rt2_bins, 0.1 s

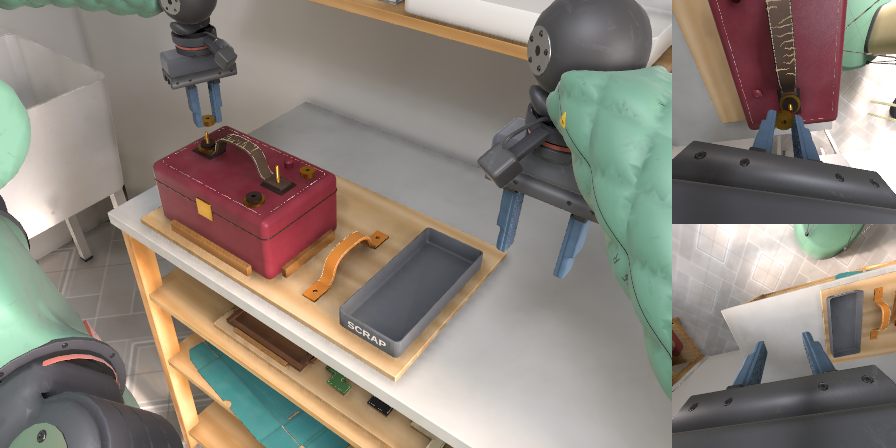R 503 -381 311, 0 0 -100, -16 99 0, 50. L 504 258 200, 0 0 -100, -98 19 0, 23. Camera 61 -595 708, 51 59 -63, 75 -66 -1

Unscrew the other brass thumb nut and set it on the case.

0 128 128 128 128 128 128 138 132 131 128 128 127 88 255
